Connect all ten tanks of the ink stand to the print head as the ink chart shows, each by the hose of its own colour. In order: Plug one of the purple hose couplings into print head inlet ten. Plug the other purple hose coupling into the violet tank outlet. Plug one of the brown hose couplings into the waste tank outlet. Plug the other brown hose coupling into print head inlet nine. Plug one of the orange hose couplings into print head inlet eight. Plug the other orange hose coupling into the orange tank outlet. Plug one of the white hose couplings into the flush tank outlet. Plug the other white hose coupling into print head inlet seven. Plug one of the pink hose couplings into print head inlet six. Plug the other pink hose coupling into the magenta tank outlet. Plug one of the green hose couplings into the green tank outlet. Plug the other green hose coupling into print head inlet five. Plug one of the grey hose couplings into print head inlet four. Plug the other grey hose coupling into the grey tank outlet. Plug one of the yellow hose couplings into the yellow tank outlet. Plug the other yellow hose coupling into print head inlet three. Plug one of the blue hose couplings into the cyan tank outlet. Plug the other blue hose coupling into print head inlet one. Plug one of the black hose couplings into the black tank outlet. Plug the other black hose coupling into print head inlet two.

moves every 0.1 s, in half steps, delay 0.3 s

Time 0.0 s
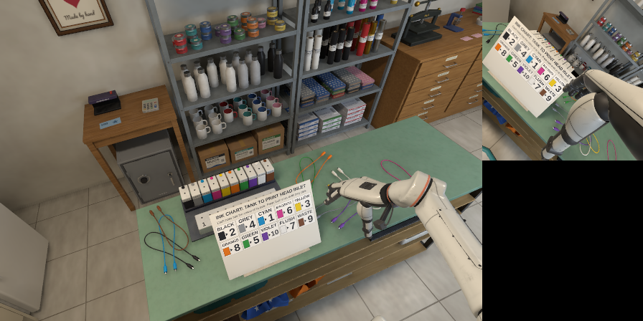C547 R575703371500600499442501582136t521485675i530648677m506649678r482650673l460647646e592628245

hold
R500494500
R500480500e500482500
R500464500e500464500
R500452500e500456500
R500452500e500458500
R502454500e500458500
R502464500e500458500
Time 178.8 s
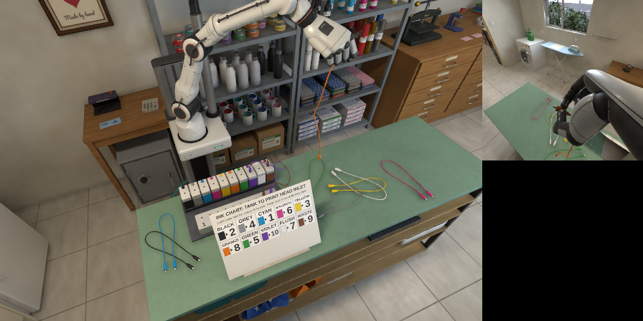C547 R584623486540586532563500422000t526553654i526580656m509564589r485561579l469560572e448617523

hold
hold
hold
hold
hold
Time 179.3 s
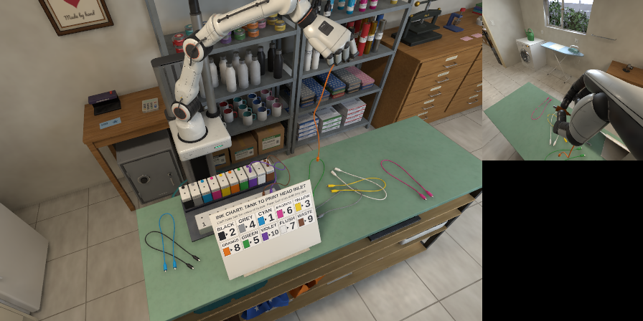C547 R584623486540586532563500422000t526553654i526580656m509564589r485561579l469560572e448617523

hold
hold
hold
hold
Rt502522487i504480488
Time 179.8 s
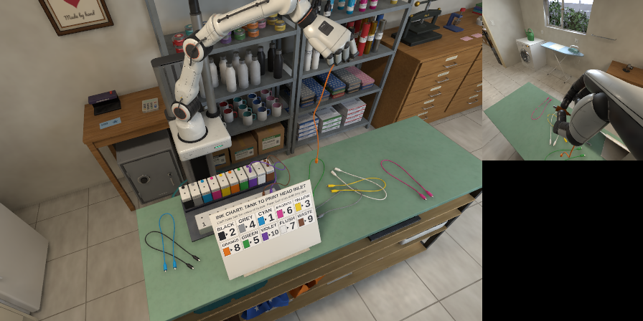C547 R584623486540586532563500422000t526553654i526580656m509564589r485561579l469560572e448617523

hold
hold
hold
hold
hold
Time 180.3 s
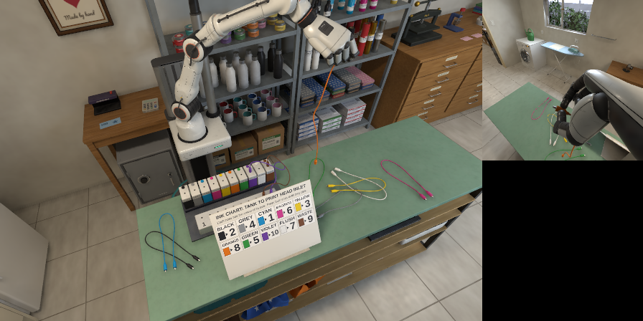C547 R584623486540586532563500422000t526554654i527580657m509564589r485561579l469560572e448617523

hold
hold
hold
hold
hold
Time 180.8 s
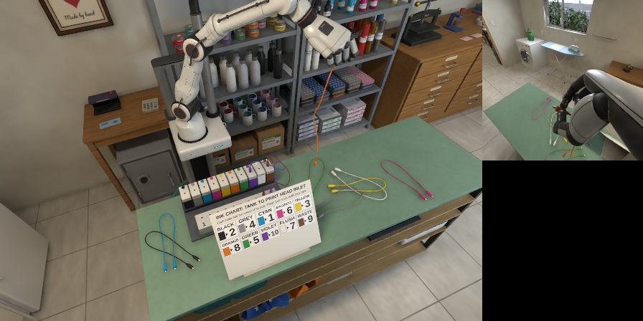C547 R584623486540586532563500422000t526553654i527580656m509564589r485561579l469560572e448617523

hold
hold
hold
hold
hold
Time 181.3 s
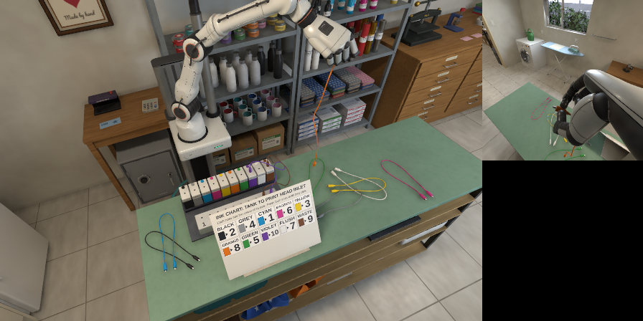C547 R584623486540586532563500422000t526553654i527580657m509564589r485561579l469560572e448617523

hold
hold
hold
hold
hold
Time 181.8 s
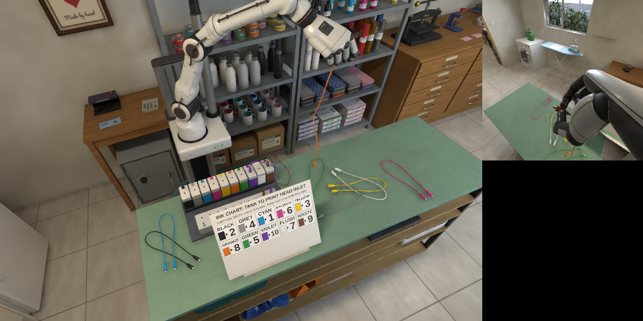C547 R584623486540586532563500422000t526553654i527580657m509564589r485561579l469560572e448617523

hold
hold
hold
hold
hold
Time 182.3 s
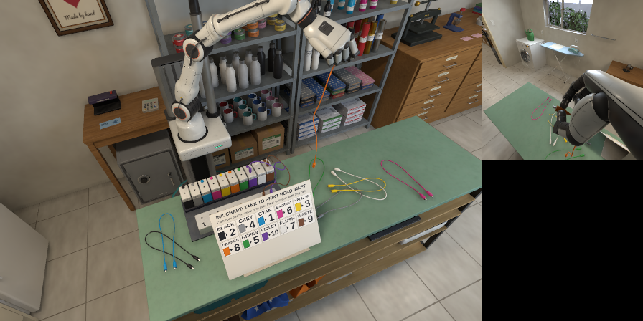C547 R584623486540586532563500422000t526553654i527580657m509564589r485561579l469560572e448617523

hold
hold
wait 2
R490502505503510507500
R483508508507524516500
R478510512514538520500
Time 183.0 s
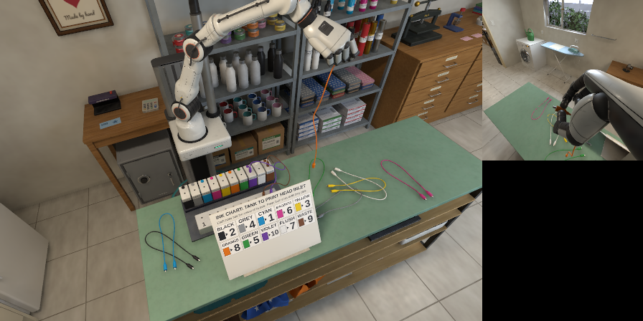C547 R584623486540586532563500422000t526553654i527580657m509564589r485561579l469560572e448617523

R477510511519546519500
R472512511524548515500
R473512509527548510500
R474512508529548506500
R475514510533546504500
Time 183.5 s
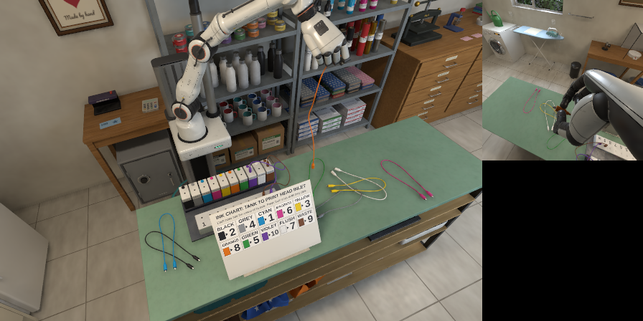C547 R580626488538587531536517408000t526553654i527580657m509564589r485561579l469560572e453619524

R473516509534544502500
R472514507535544500500
R474514508538544500500
R476514509539542501500
R476514509539542501500
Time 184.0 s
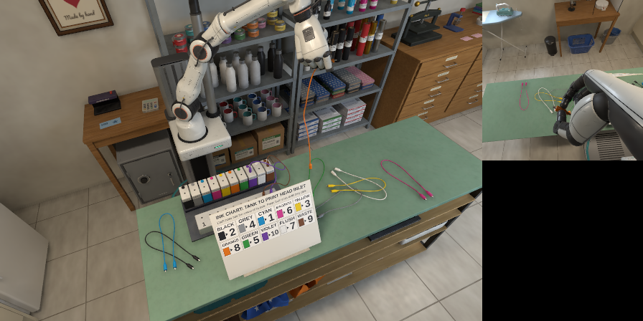C547 R574629490551578536494545411000t526553654i527580657m509564589r485561579l469560572e454619525

R477516507539542501500
R479516508541542502500
R480516509540542504500
R482516510539540505500
R482516510538540507500
